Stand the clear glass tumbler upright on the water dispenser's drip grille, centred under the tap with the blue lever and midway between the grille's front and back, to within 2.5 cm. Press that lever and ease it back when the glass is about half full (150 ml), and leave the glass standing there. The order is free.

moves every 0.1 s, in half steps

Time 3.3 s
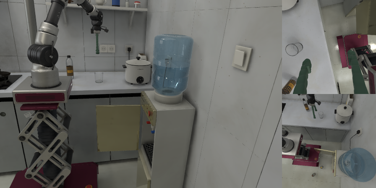C521 R419571642500600500520500402096e379468570

R498500499
R495506504501496498500
R491514511505490494500
R489526520510482491500
R488534529513476486500
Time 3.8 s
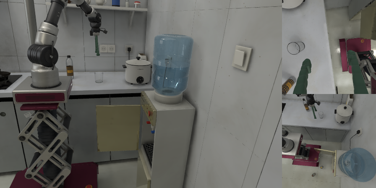C521 R418576645505600505530503405096e378468571

R486540531514472485500
R484540532514468485500
R484538532514468485500
R484538532515468487500
R486538531515468487500
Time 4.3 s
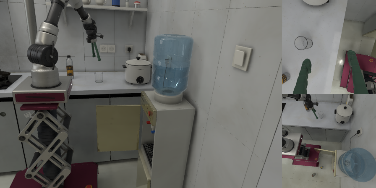C521 R415587654514597521558510419096e377469574

R488538531515468487500
R484538532517468487500
R482538532517470487500
R482540532517468487500
R482544532517468487500
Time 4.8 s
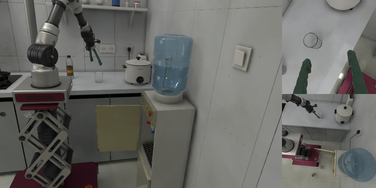C521 R412598663516590540581512442096e378472579

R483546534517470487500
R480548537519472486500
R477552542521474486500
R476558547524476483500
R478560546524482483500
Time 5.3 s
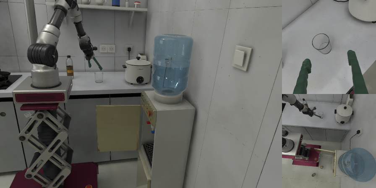C521 R407612674516578560594507466096e374481594

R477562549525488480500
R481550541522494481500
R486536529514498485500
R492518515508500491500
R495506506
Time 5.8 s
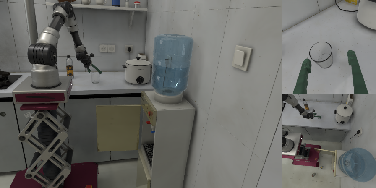C521 R405623683522567571596500471096e363497611

R496500501502500499500
hold
hold
R486500494500498500500
R470502484500494500500
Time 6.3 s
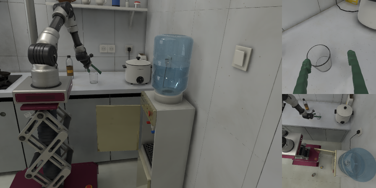C521 R403623682521567571596500472096e363497611

R461512487500490500500
R456526498500488500500
R469540522500492500500
R490550543500496500500
R503548547
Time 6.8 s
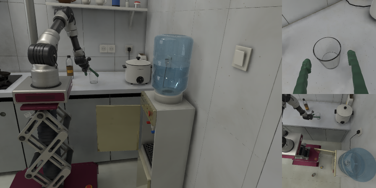C521 R397633687516567573598500479096e362504616

R506538540
R505526532e531542522
R503520524
R501514516
hold
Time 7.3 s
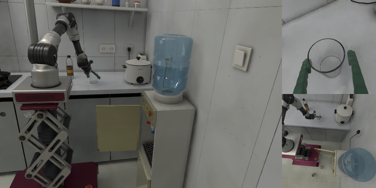C521 R399639694516567573598500479096e363513621

hold
R495498497500500500466
hold
hold
hold
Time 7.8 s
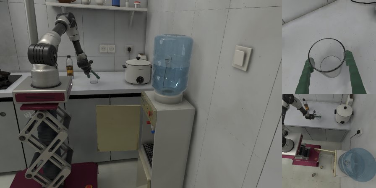C521 R398639694516567573598500479082e363513621

hold
hold
hold
hold
hold
R496500499
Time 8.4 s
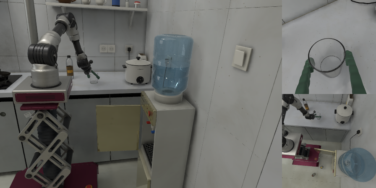C521 R398639694516567573598500479082e363513621

hold
hold
R494476495
R496450493
R502420485
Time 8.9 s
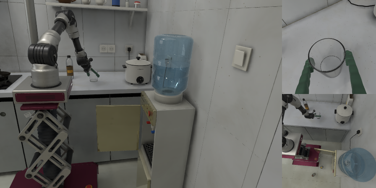C521 R398632693516567572598500479082e363508619

R513410473500504500500
R536430454500510500500
R558460435502514499500e552468470
R570482427502514499500e559488481
R577494423500516500500
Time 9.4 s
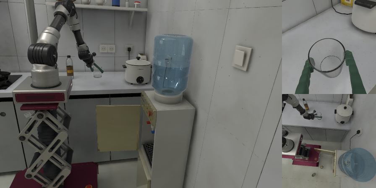C521 R413619677523567571595500469082e368494608

R576498424500516500500
R575498422500518500500
R574498420499518498500
R573498420499516498500e568506489
R572498418500516500500e569508486
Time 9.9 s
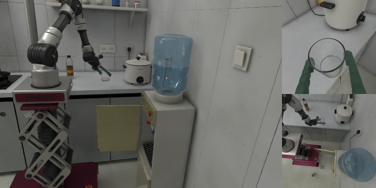C521 R434619655534567566589500454082e379492604

R569498417500518500500
R565500414500518500500
R564498412500520500500
R560498412500520500500
R556498408500520500500e561512480
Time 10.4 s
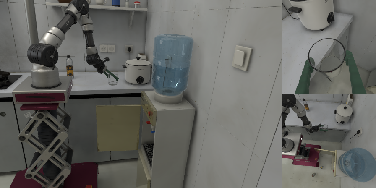C521 R452619630545567559579500439082e392491598

R553496405499520498500
R551498404499520498500
R550498400500520500500
R545498399500520500500e562516471
R541498398498522501500e555516474
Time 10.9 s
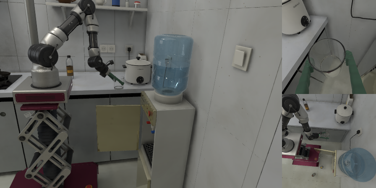C521 R466619603556567550566500425082e405492590

R539498397500522500500e560516470
R534498394500522500500
R531500393499522498500
R530498395499522498500
R527498394500522500500e553518460
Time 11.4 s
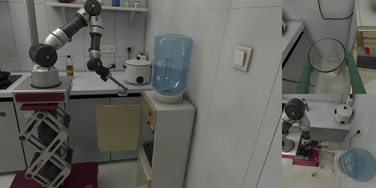C521 R475619574565567537549500413082e417494580

R529498392500522500500e549518461
R527500392500522500500e548520459
R527506392498522501500
R527512394498522499500
R526526398499520498500
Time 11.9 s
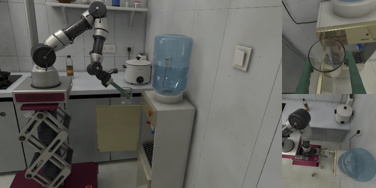C521 R483622545571567523531500405082e429497568

R524542405500516500500e567568464
R523562414500514500500e570586469
R520576425500512500500e569598471
R516586439500508500500e562606478
R511592453
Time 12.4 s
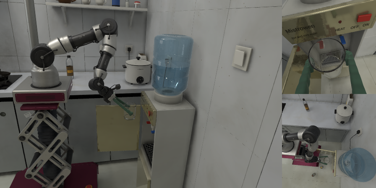C521 R489642525573567516521500402082e447519557

R510600464498502501500
R510600470
R508602471e527612479
R508602471e520610477
R511600472e514602475
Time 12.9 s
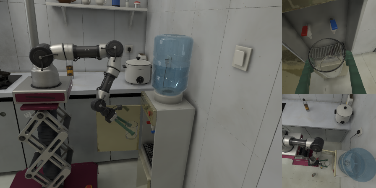C521 R493670516573567515521500402082e457549549

R511600474
R517600474e501596477
R523596479e496594478
R529590485e492586479
R533582490e489580482
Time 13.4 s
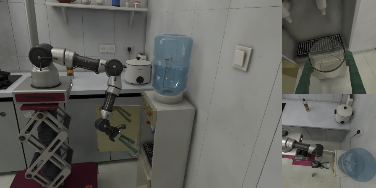C521 R500698510573567515521500402082e457575540

R528558496
R520536498
R510516499
hold
hold
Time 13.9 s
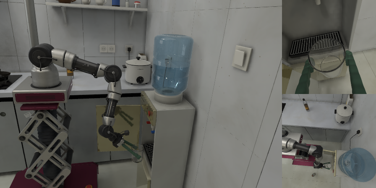C521 R504706510573567515520500402082e456583538

hold
hold
R498496501
R498494501
hold
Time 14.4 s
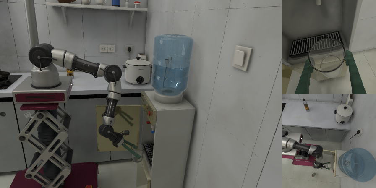C521 R504705510573567515520500402082e456583538

hold
hold
R516498504
R536498508
R558500512
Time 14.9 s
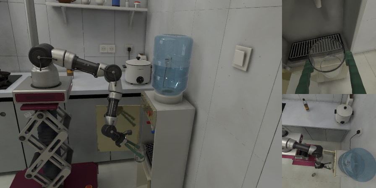C521 R510706511573567515521500402082e456582538

R572500517
R582498518502500499500e495520497
R584498517
R572506517
R556512513
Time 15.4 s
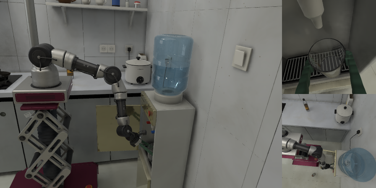C521 R532708515573567516521500402082e455584537

R534516509
R512516505
R498512501
hold
R494502500
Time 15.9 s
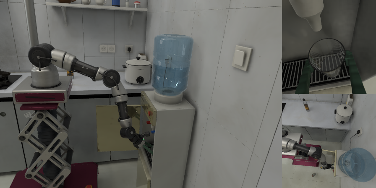C521 R536710516573567515521500402081e454589535

hold
R496496499500500500500
hold
hold
hold
R496496501500500500515
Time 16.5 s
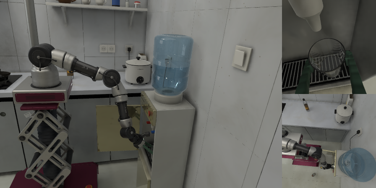C521 R536710516573567515521500402081e454589535

hold
hold
hold
hold
R482492497
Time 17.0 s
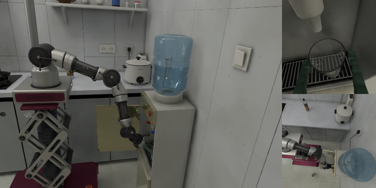C521 R536710516573567515521500402096e454589535

R465482494
R452464491
R443448490
R451428489
R465414494500500500460e511436516
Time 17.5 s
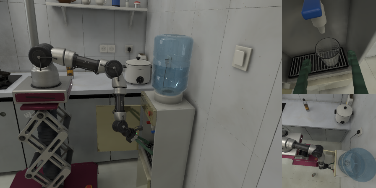C521 R524696513573566515520500402096e457576538

R485408498501500502460e508432519
R499406502501498502460
R509414502500498500466
R511428503
R511442503
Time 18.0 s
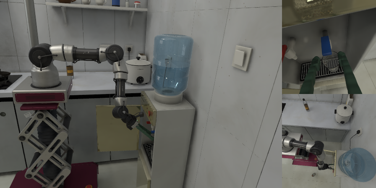C521 R525674514573567515521500402048e458554542

R509458504
R505478503
R500490500
hold
R496498499502500499469
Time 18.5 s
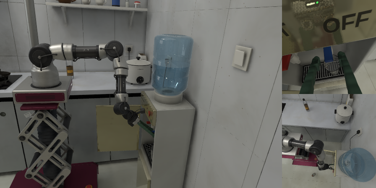C521 R526670514573567515521500402048e458549542

hold
R498500501500500500500
hold
hold
hold
R499492498500500500494
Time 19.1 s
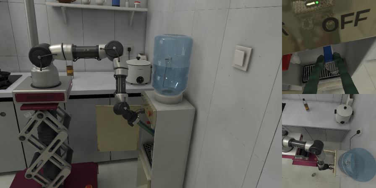C521 R526670514573567515521500402021e458549542

R501482498
R506472498
R510468499e499498504
R515472500
R515480500
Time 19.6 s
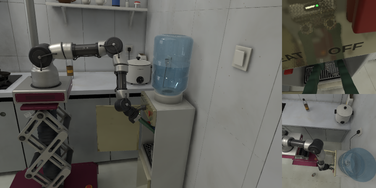C521 R528665514572567515521500402022e457544543

R510486499
hold
hold
hold
hold
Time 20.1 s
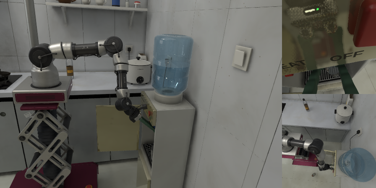C521 R528664514572567516521500402021e457543543

hold
hold
hold
hold
hold
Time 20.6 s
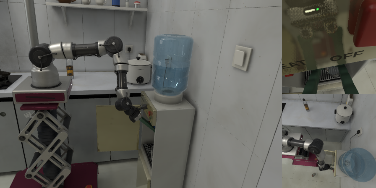C521 R528664514572567516521500402021e457543543

hold
hold
hold
hold
hold
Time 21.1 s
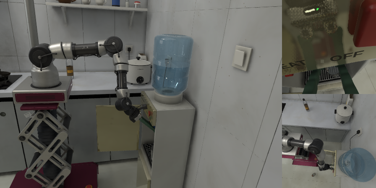C521 R528664514572567516521500402021e457543543

hold
hold
hold
hold
hold
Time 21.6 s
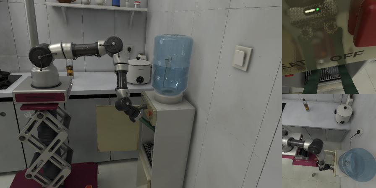C521 R528664514572567516521500402021e457543543

hold
hold
hold
hold
hold
